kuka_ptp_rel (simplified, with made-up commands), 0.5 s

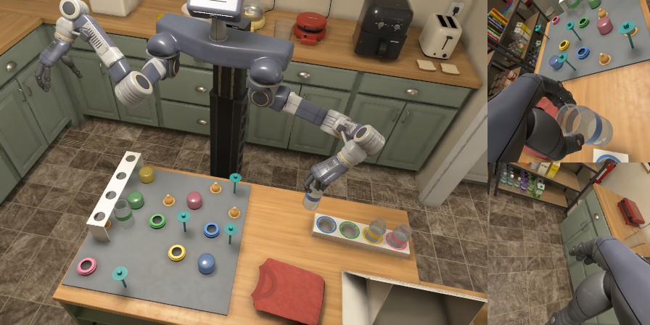R joints -8 107 46 96 -77 -115 -57, 400 -413 405, 0 0 -100, 91 -42 0, 96, tips 15 -12 123, 21 106 124, 4 106 125, -13 107 122, -28 104 102. L joints 91 77 -53 75 104 -108 -63, 355 498 229, 0 -1 -100, -60 80 -1, 37, tips 15 -20 124, 24 -72 125, 6 -73 125, -11 -43 56, -22 -41 51. Torso joints 613. Base. Camera 1143 461 1113, -66 -19 -73, -34 94 7

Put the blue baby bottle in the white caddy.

R: PTP_REL {A1 0.08, A2 -0.01, A3 0.09, A4 0.04, A5 0.03, A6 0.02, A7 -0.09}
L: PTP_REL {A1 -3.23, A2 2.26, A3 -8.37, A4 -22.15, A5 -1.27, A6 -0.10, A7 -25.34}
L: GRIP(22.6)
